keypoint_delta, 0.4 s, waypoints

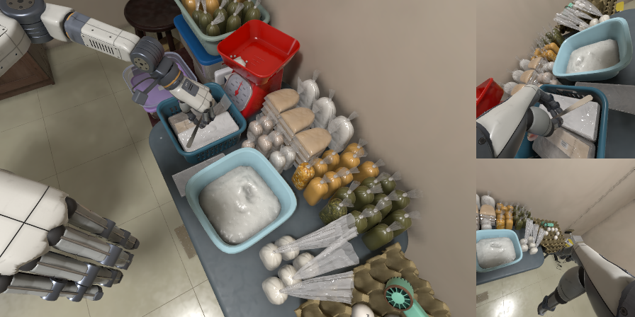R -163 281 61, 0 100 0, 96 0 -29, 96, tips 15 -12 123, 21 106 124, 4 106 125, -13 107 122, -28 104 102. L -95 604 439, 0 100 0, -97 0 26, 3, tips 15 -38 124, 23 -56 125, 7 -56 125, -10 -43 56, -22 -42 51. Camera 712, 2 88 47, 100 -3 0

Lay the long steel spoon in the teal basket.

L500509500504501499495501501t502488496i499507498m499505498r500500500l500500500
